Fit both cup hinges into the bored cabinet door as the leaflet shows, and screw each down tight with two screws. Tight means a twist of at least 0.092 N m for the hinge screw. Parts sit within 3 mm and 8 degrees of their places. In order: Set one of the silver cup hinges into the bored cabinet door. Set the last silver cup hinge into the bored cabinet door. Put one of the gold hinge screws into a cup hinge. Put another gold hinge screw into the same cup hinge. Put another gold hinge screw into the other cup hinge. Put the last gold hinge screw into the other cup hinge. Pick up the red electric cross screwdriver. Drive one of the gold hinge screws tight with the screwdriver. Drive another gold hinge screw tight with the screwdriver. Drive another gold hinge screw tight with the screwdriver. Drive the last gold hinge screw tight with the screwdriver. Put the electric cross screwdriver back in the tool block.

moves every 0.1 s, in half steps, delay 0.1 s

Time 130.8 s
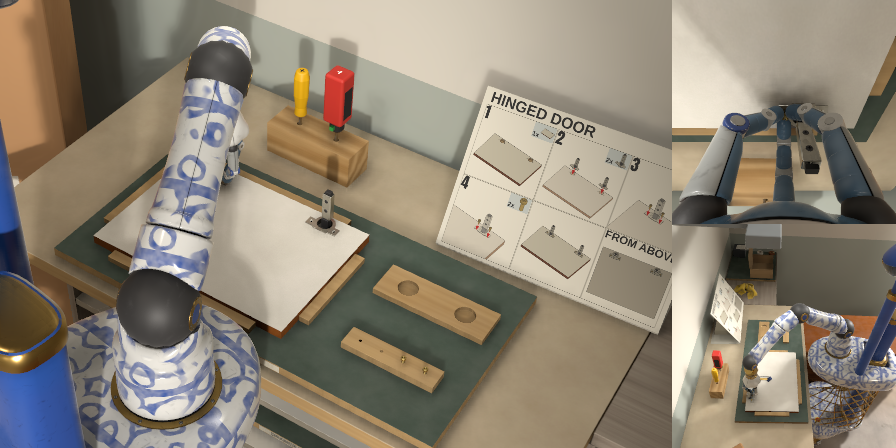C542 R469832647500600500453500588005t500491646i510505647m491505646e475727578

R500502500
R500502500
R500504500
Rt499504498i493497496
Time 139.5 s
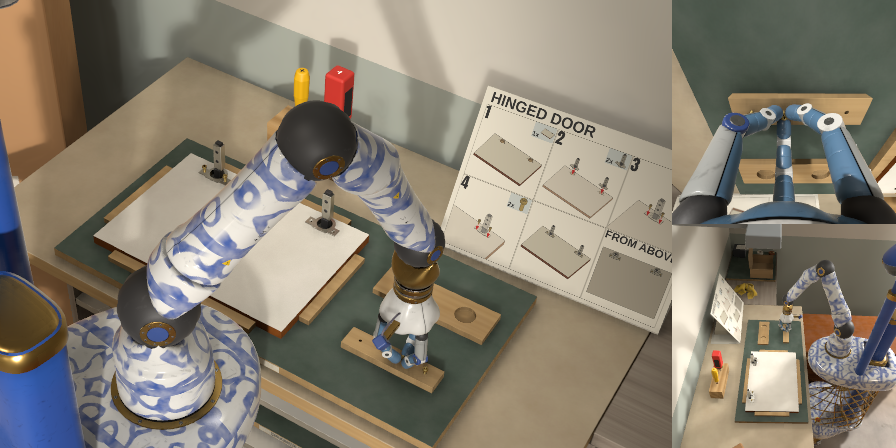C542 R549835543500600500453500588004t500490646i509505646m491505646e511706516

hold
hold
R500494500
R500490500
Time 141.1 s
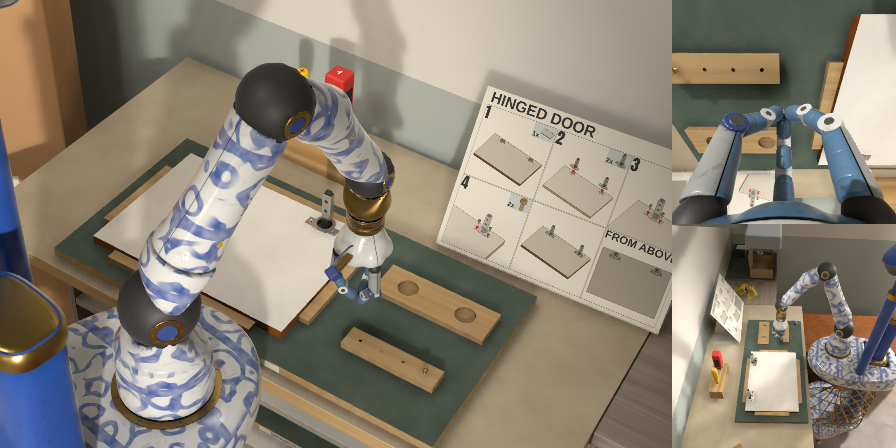C542 R525823574500600500453500588004t500490646i509505646m491505646e496699528

R428498592
R430502593
R430506593
R431508591
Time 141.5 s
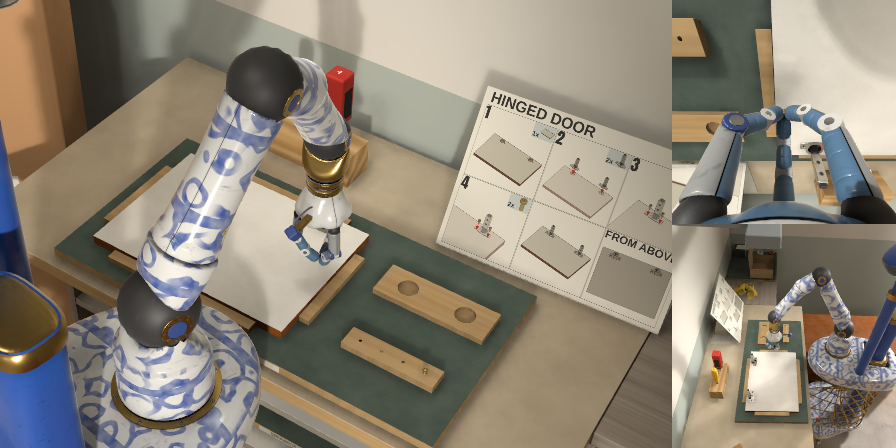C542 R511824592500600499453501588004t500490646i509505646m491505646e493702539

R442512593
R458516594
R494516583
R529514569
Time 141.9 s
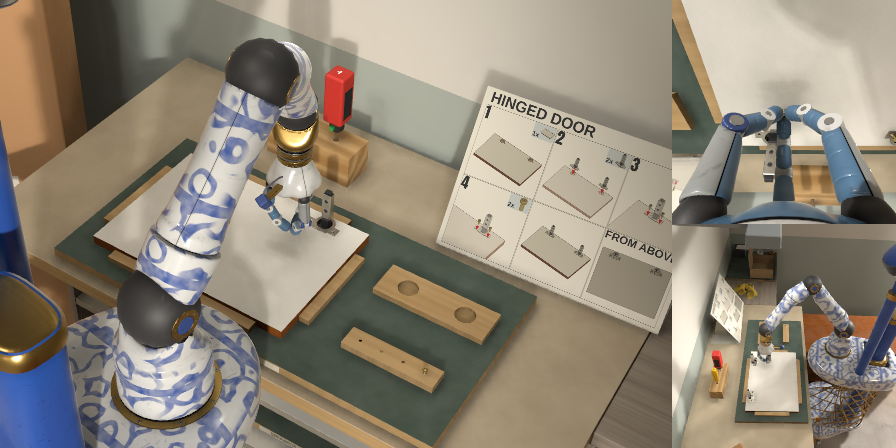C542 R504827614500600499453500588004t500490646i509505646m491505646e493710553

R538512553
R534510541
R523508528
R514504515
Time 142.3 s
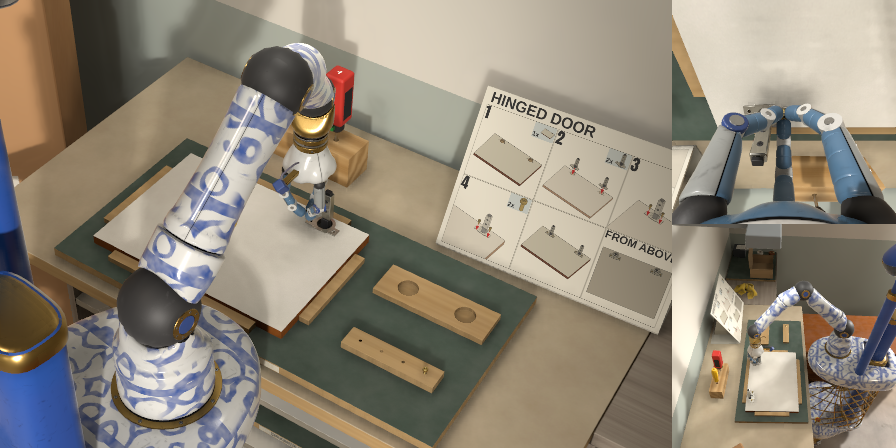C542 R510829622499600500453500588004t500490646i509505646m491505646e497717559

R508502507
hold
hold
R501498498
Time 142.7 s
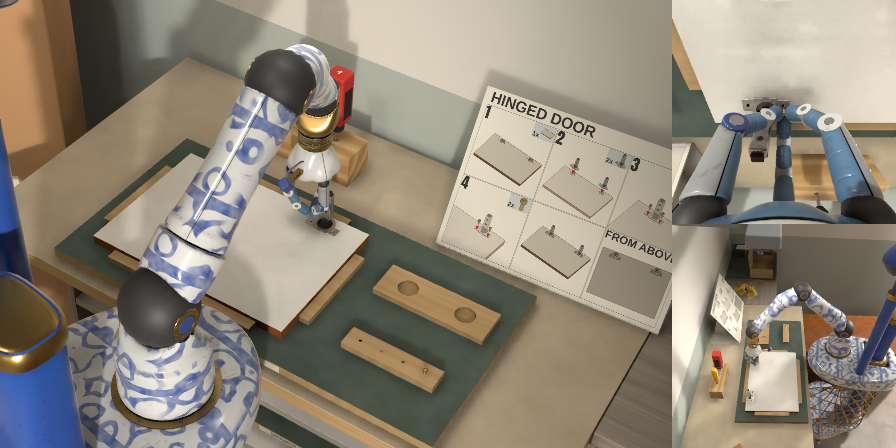C542 R510829623500600500453500588004t500490646i509505646m491505646e498718559

hold
hold
hold
R500500500
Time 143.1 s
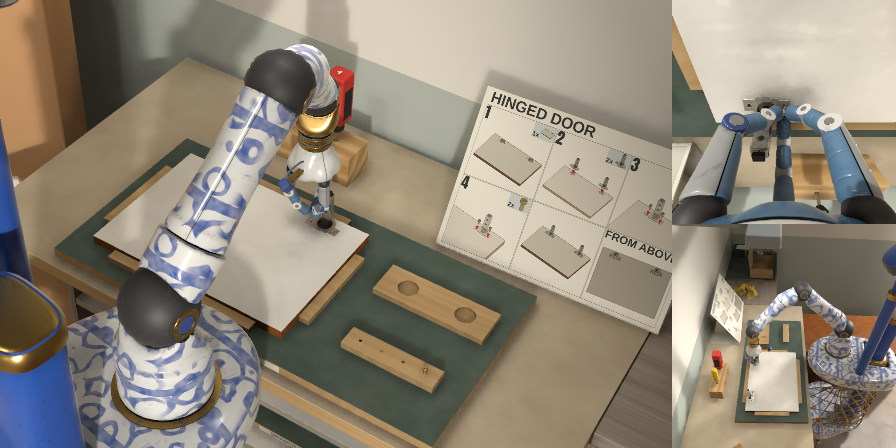C542 R511829623500600500453500588004t500490646i509505646m491505646e498717559

R503504499i493495496m507496496
R504506498
R504506498
R501506498
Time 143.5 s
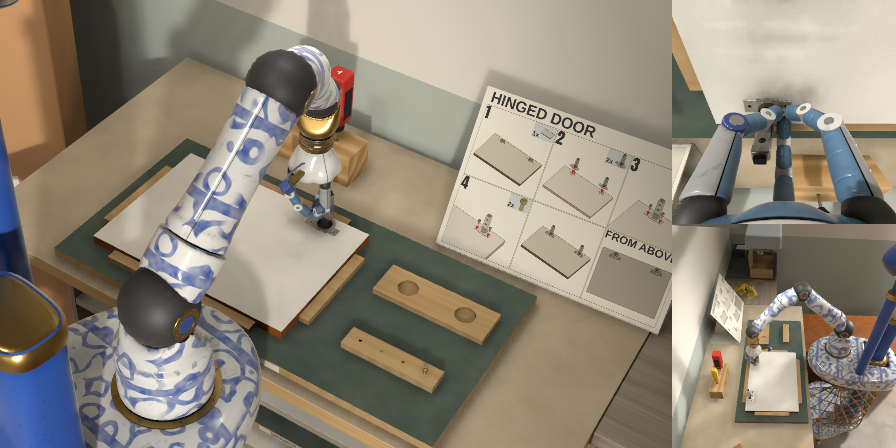C542 R511830622500600500453500588004t500490646i509504646m491505646e498718559

R500506500
R500504500
R500502500
R500502500
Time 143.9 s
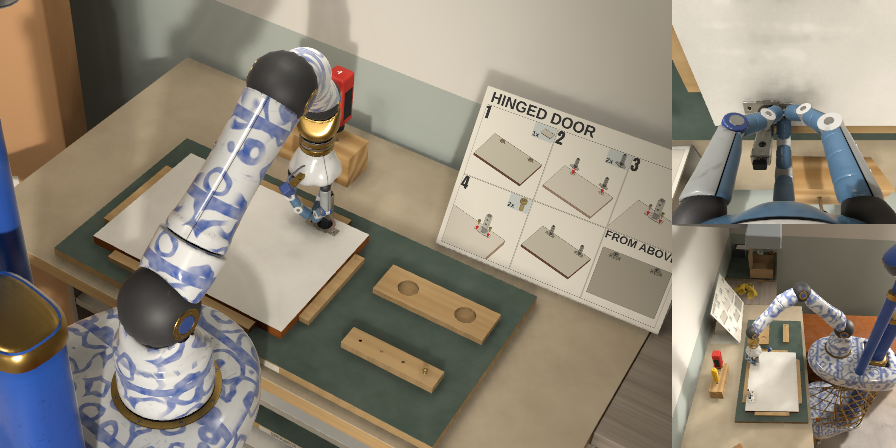C542 R511831622500600500453500588004t500490646i509504646m491505646e499718560

R500504500
hold
R500498500
hold
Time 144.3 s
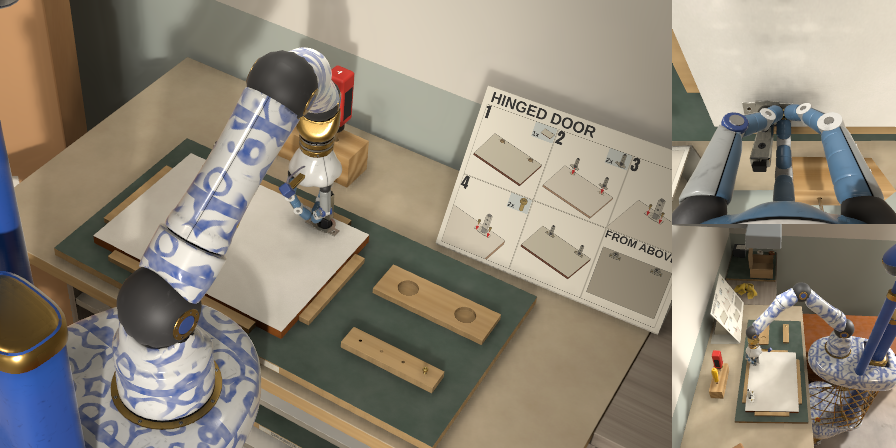C542 R511831622500600500453500588004t500490646i509504646m491505646e499718560

R500500500t500506497i492497496m506496497
hold
hold
hold
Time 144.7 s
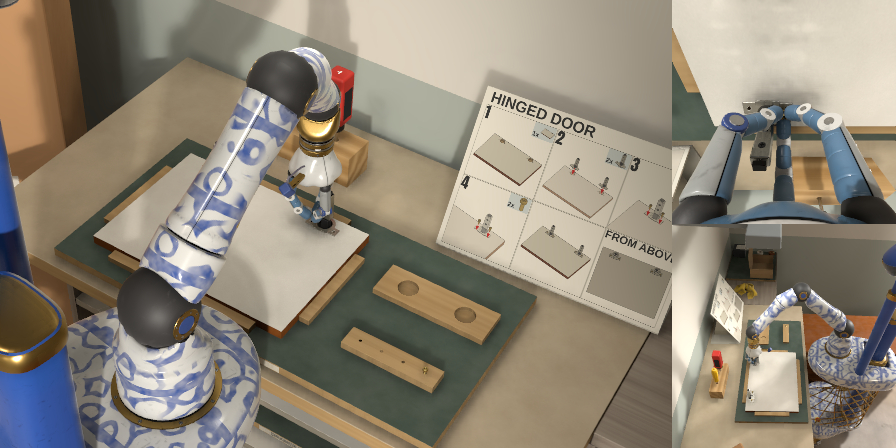C542 R511831622500600500453500588004t500490646i509505646m491505646e499718560

hold
hold
R500498500
hold
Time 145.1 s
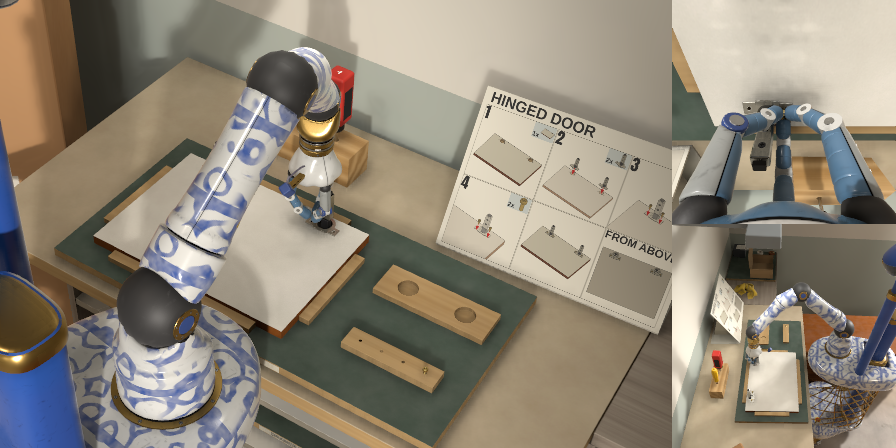C542 R511831622500600500453500588004t500490646i509505646m491505646e498718560

R500496500
hold
hold
R500498500
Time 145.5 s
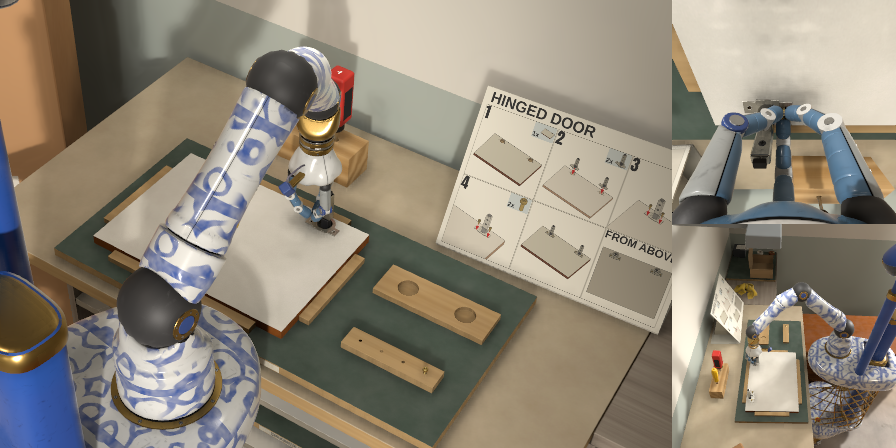C542 R511831622500600500453500588004t500490646i509505646m490504646e498718560

R500496500
hold
hold
R500498500
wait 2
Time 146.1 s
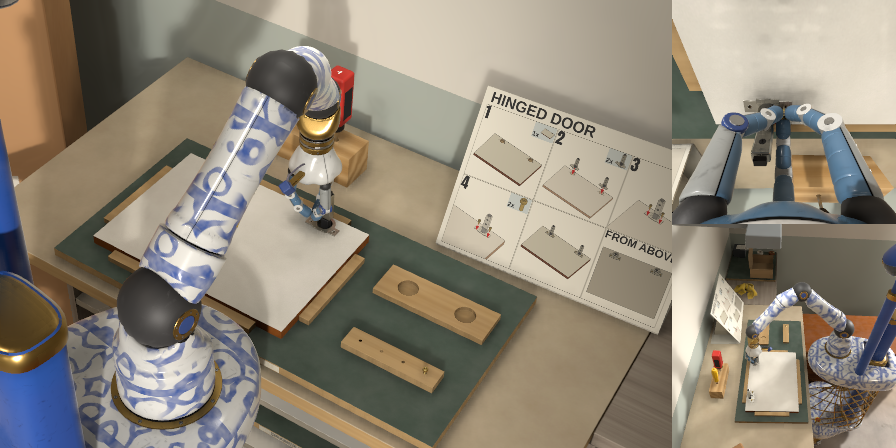C542 R511830623500600500453500588004t500490646i509505646m490504646e498718559

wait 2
R502502501i493495496m508497496
R502504501
R500504500
R500504500
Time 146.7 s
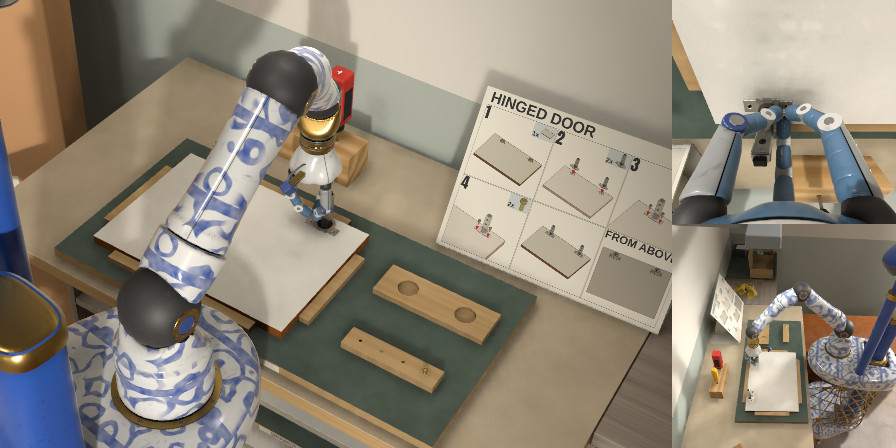C542 R511831623500600500453500588004t500490646i509504646m491505646e498718560

R500504500
R500504500
hold
R500500500i492497495m506495496
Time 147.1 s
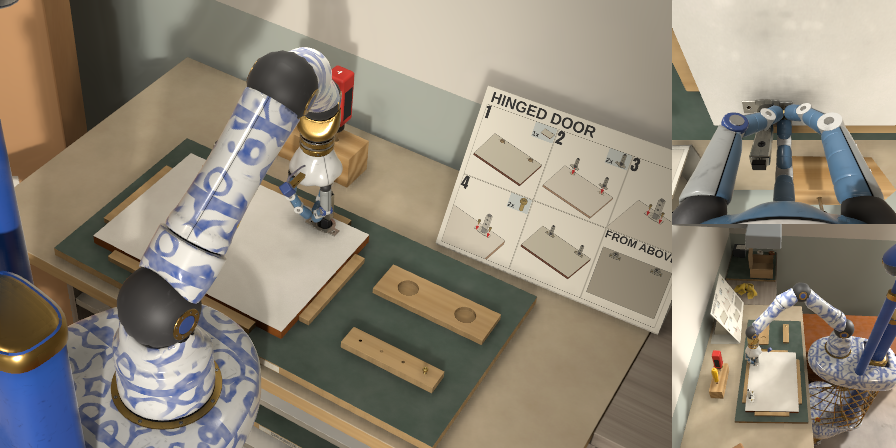C542 R511832623500600500453500588004t500490646i509504646m491506646e499719560

hold
hold
hold
hold
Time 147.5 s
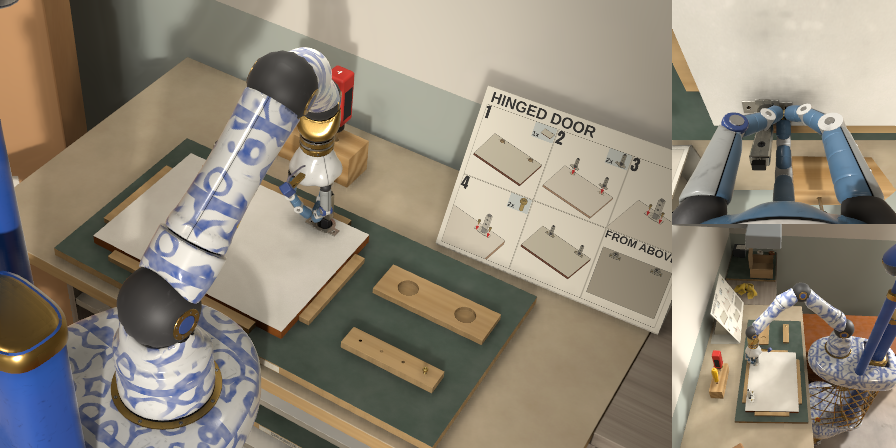C542 R511832623500600500453500588004t500490646i509505646m490505646e499719560

hold
hold
R501498498
hold
R500498500
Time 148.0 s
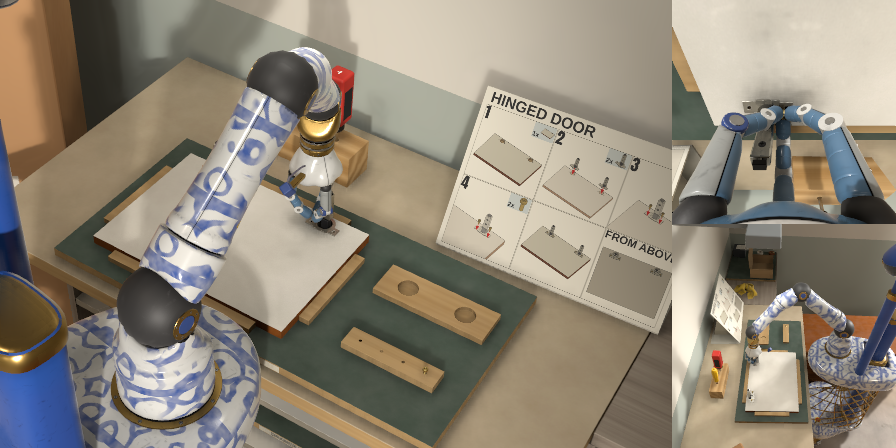C542 R511831623500600500453500588004t500490646i508505645m490504646e499719560

Ri493496497m508497496
R500496500
hold
hold
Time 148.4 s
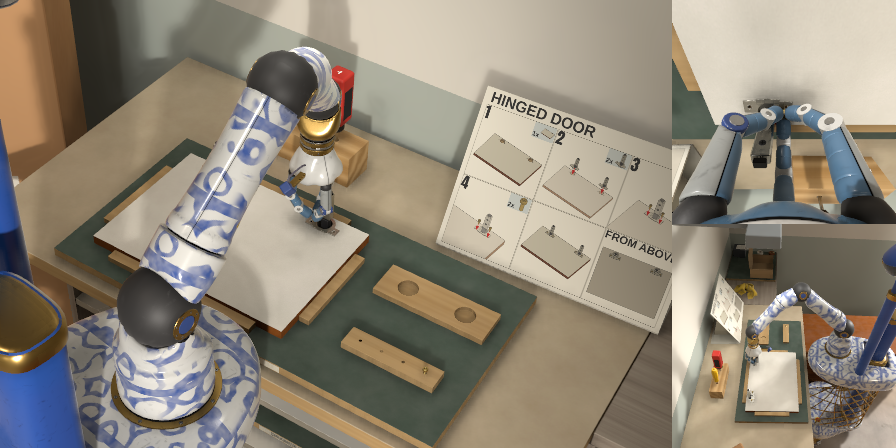C542 R511831623500600500453500588004t500490646i509505646m491505646e499718560

R500498500
R500496500
hold
R500498500
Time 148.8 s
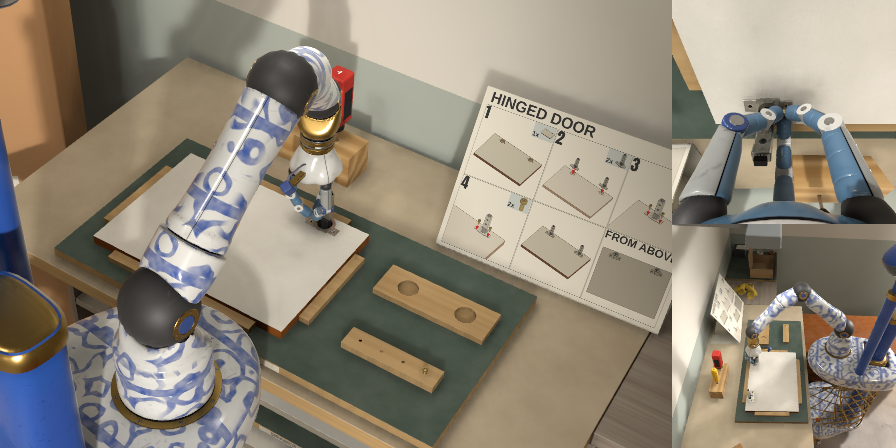C542 R511830623500600500453500588004t500490646i509505646m491505646e498718560

hold
hold
R498500499
R499504497
R499506497
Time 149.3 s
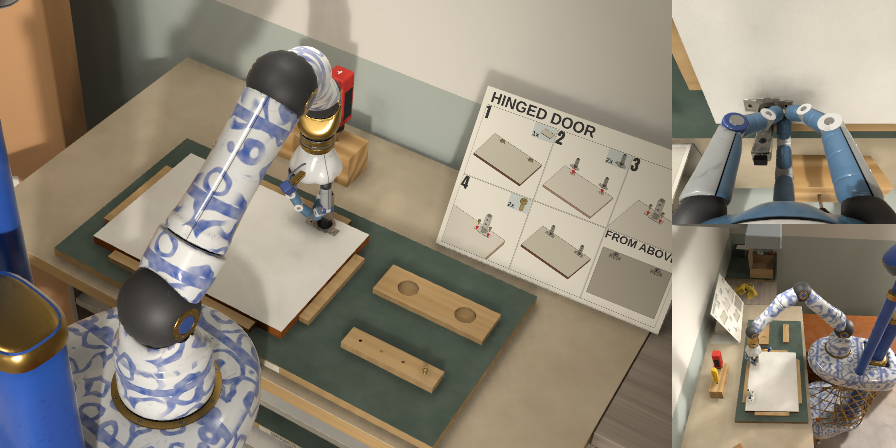C542 R511831623500600500453500588004t500490646i509505646m491505646e498718560

hold
R500504500
hold
R500500500
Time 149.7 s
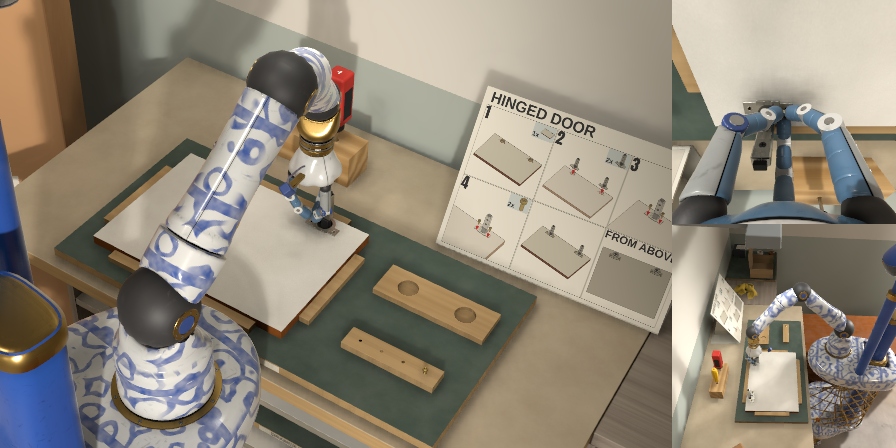C542 R511832622500600500453500588004t500490646i509505646m491505646e499718560

hold
hold
hold
hold
hold
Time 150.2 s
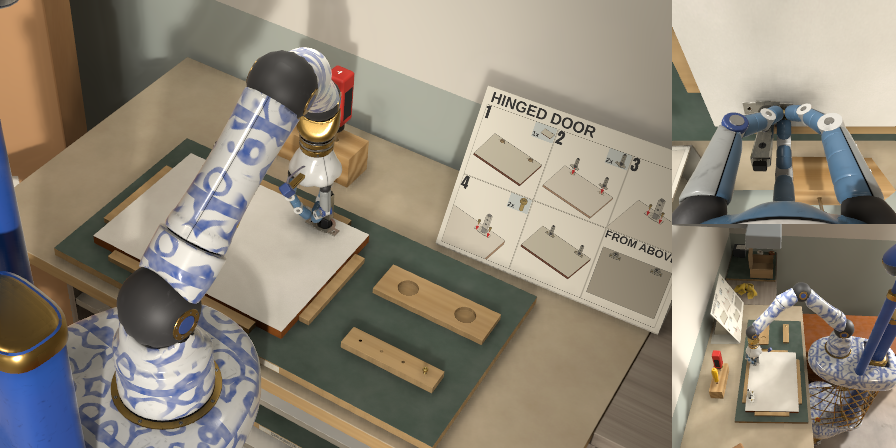C542 R511832622500600500453500588004t500490646i509505646m491505646e499718560

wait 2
R500498500
hold
R500498500
R500496500
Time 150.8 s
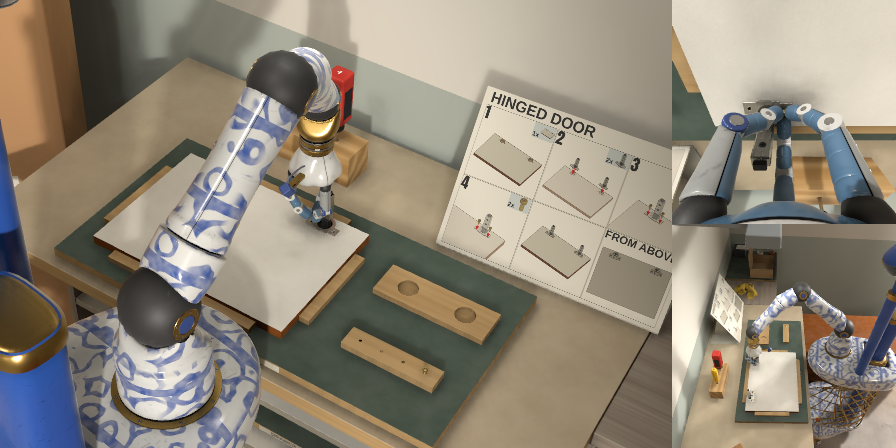C542 R511831622500600500453500588004t500490646i509505646m491505646e498718560

hold
hold
R500498500
R500496500
hold
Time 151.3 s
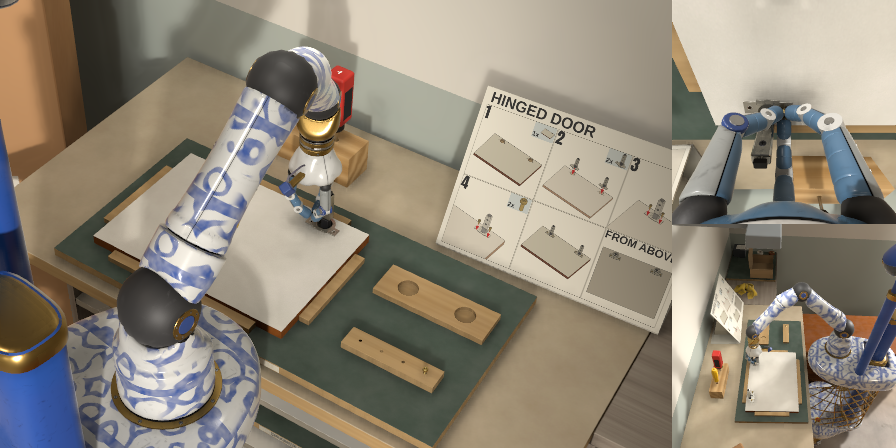C542 R511831622500600500453500588004t500490646i509505646m491505646e498718560

R500498500
hold
hold
Ri491496495m507495496
R500504500
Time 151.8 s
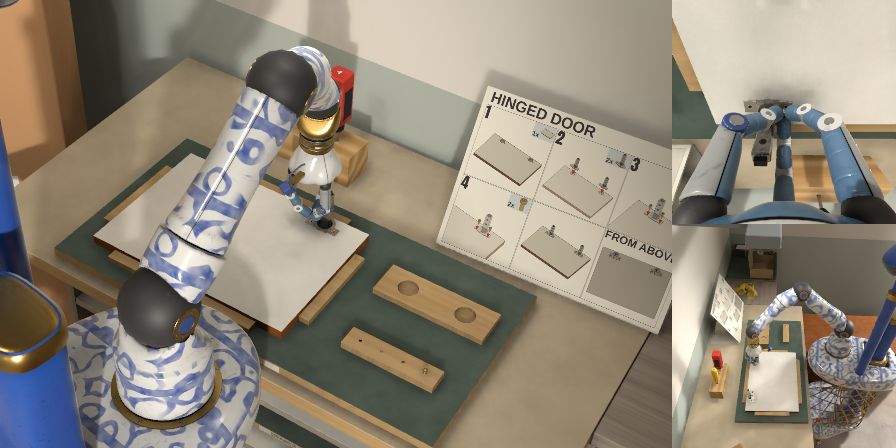C542 R511830622500600500453500588004t500490646i509505646m491505646e498718559

R500506500
R502506501
hold
R501502498
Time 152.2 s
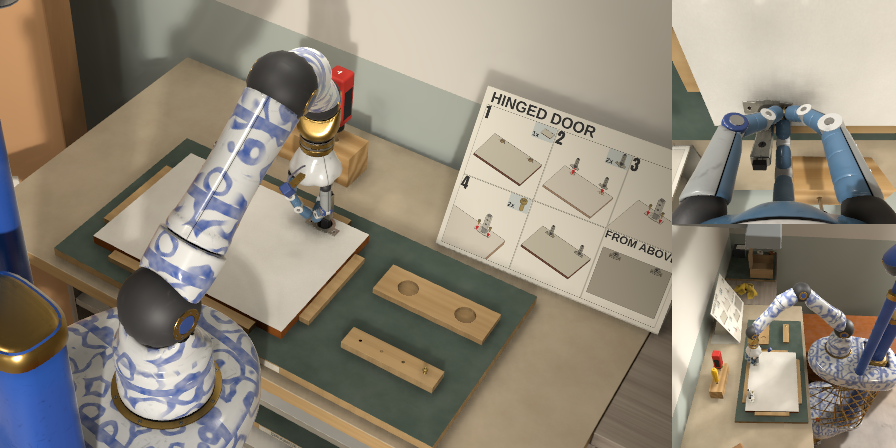C542 R511832623500600500452500588004t500490646i509505646m490504646e499719560

R501504498
R500500500
hold
hold
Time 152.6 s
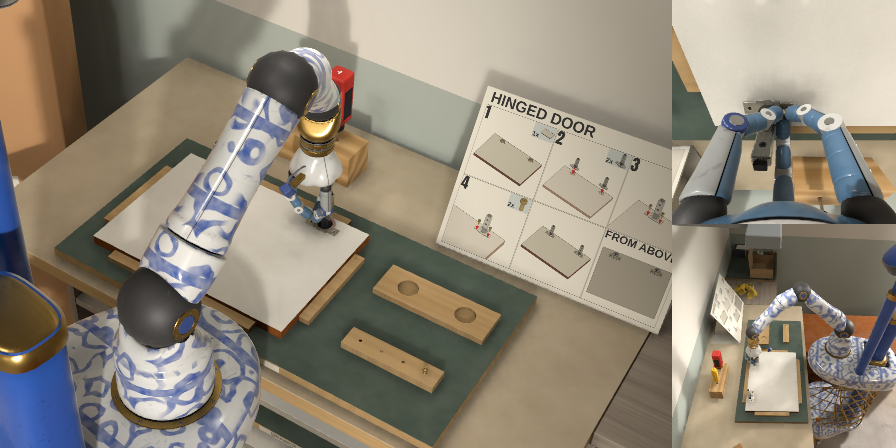C542 R511832622500600500453500588004t500490646i508505646m490504646e499719560

hold
Ri493495496m508497496
hold
hold
R500498500
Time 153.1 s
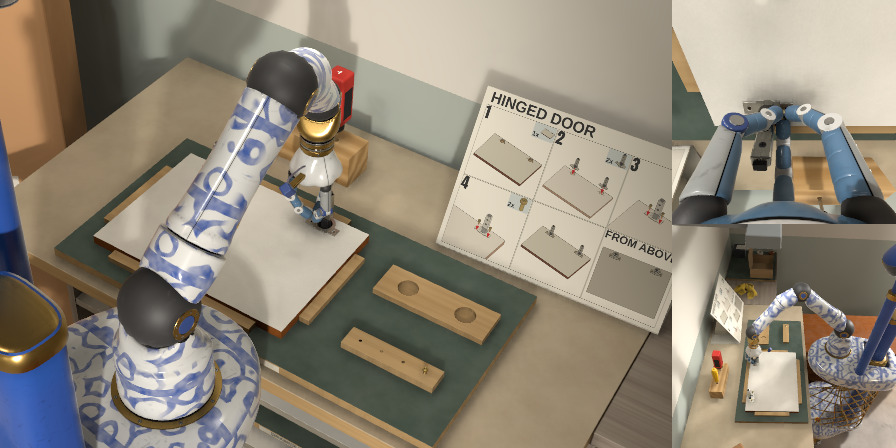C542 R511832622500600500453500588004t500490646i509505646m491505646e499719560

hold
R500498500
hold
R500496500
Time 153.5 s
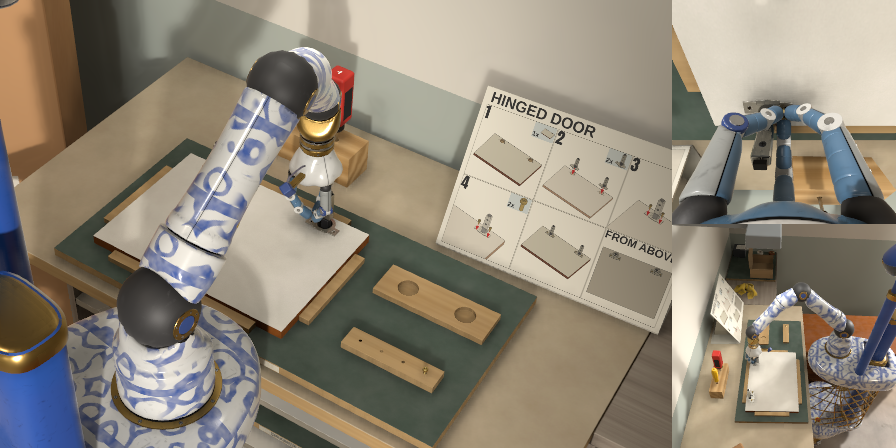C542 R511831622500600500453500588004t500490646i509504646m491505646e499718560

hold
R500496500
hold
hold
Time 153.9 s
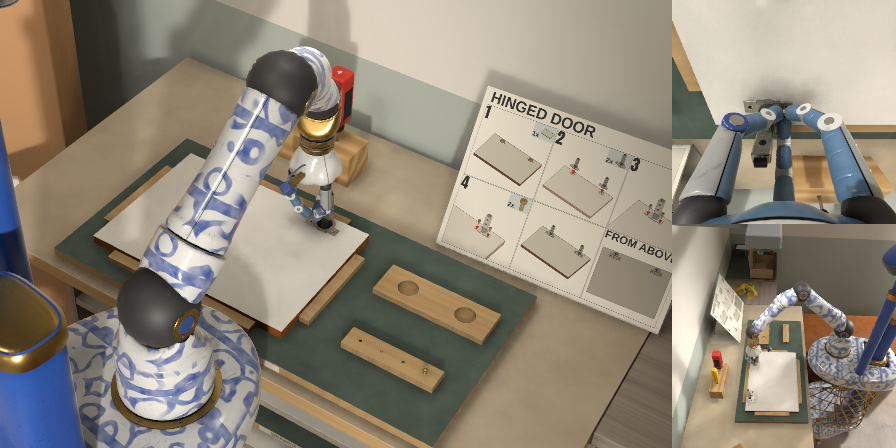C542 R511831623500600500453500588004t500490646i509504646m491505646e498718560

R501498498
hold
R500498500
hold
Ri492497495
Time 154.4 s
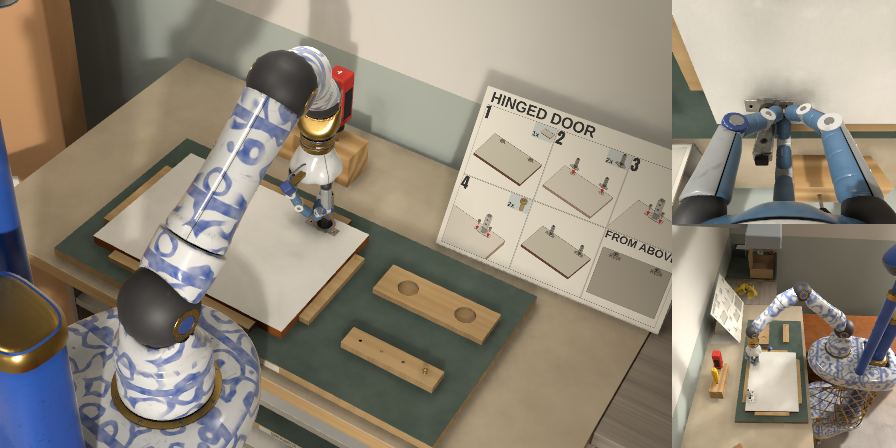C542 R511830622500600500453500588004t500490646i509504646m491505646e498718559

hold
hold
R498500499
R493500500
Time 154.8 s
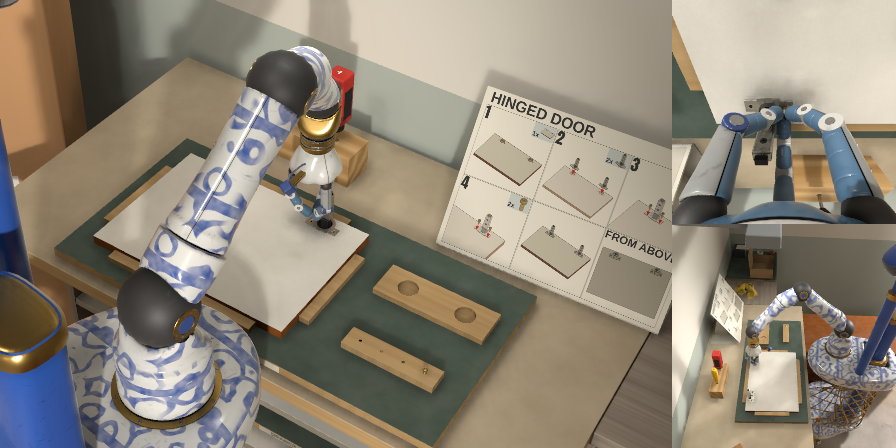C542 R511830622500600500453500588004t500490646i509505646m491505646e498718559

R492502502
R497504501
R500504500
R500504500
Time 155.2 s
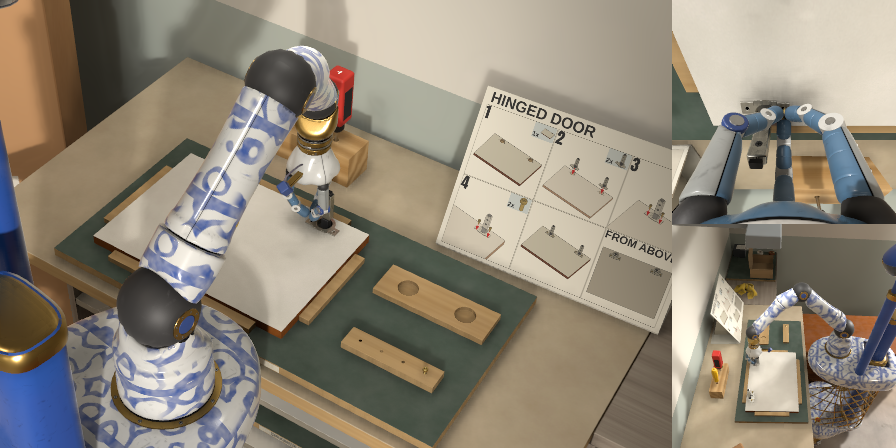C542 R510831623500600500452500588004t500490646i509505646m491505646e498718560

hold
R500502500
R501502498
R501504498
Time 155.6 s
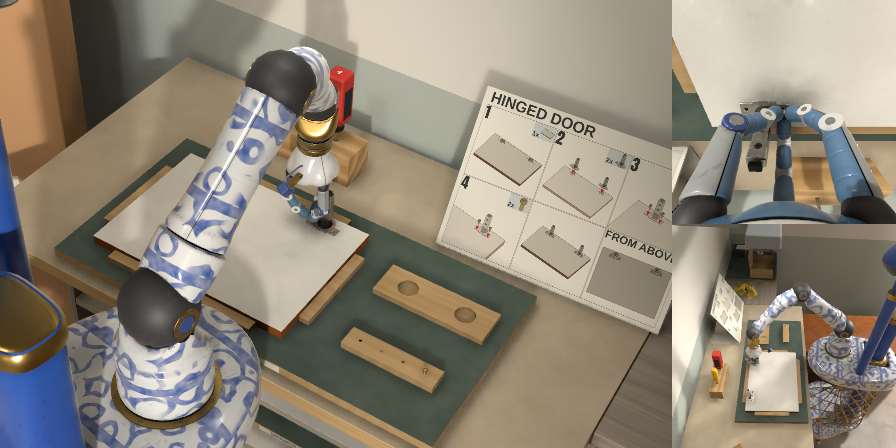C542 R510832623500600500452500588004t500490646i509505646m491505646e498718560

R500500500
Ri493496497
hold
hold
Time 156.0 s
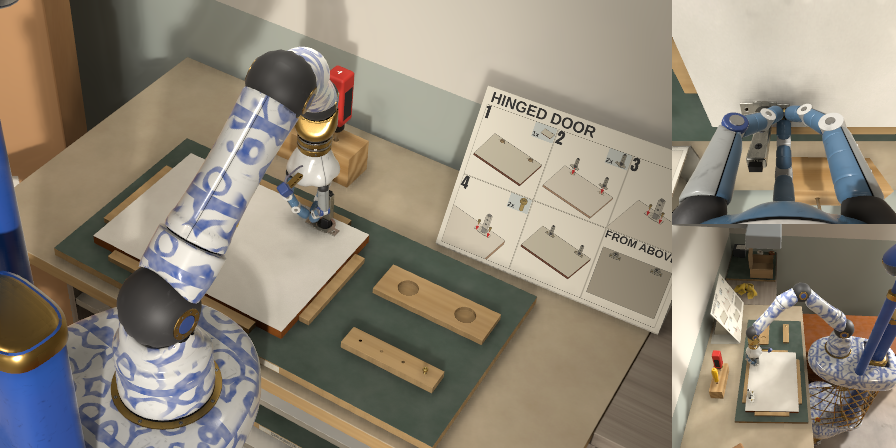C542 R510832623500600500453500588004t500490646i509505646m491505646e498718560

hold
hold
hold
hold
R500498500
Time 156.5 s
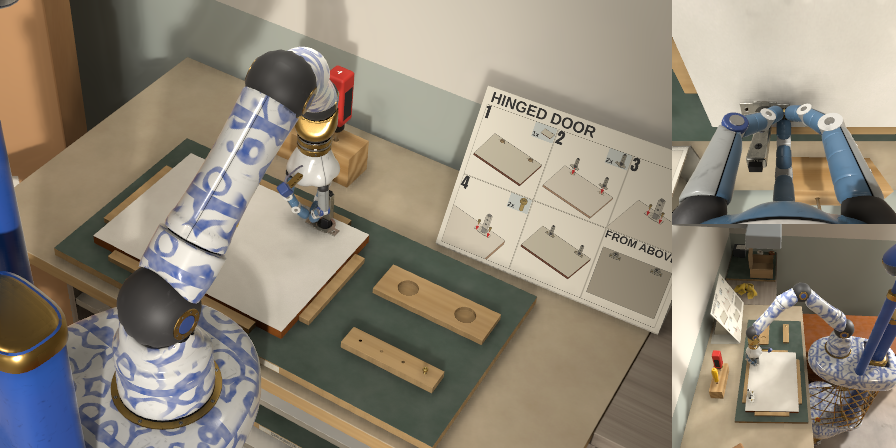C542 R510832623500600500453500588004t500490646i509505646m491505646e498718560

hold
R500498500
R500496500
hold
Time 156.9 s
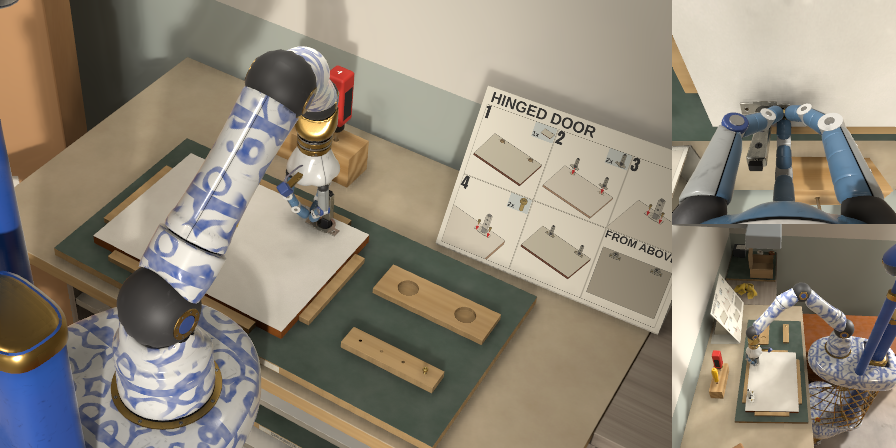C542 R510831623500600500453500588004t500490646i509505646m491505646e498718560

hold
R500498500
R500496500
hold
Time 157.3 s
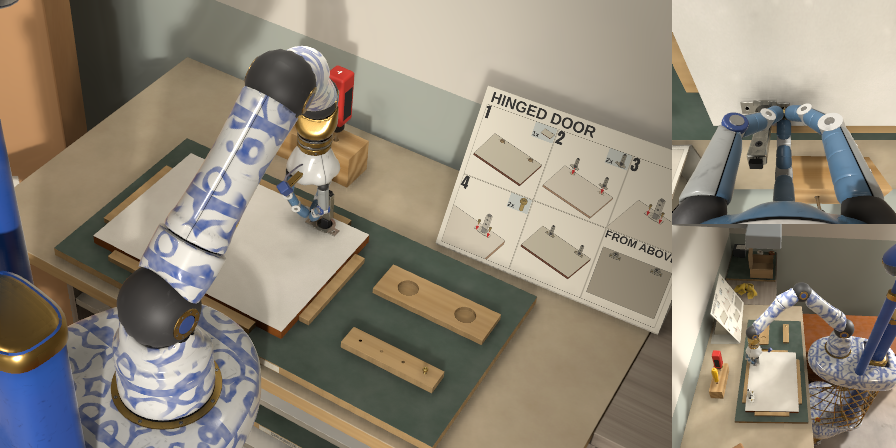C542 R510831623500600500453500588004t500490646i509505646m491505646e498718560

hold
R500498500
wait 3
R503500499
hold
R501502498
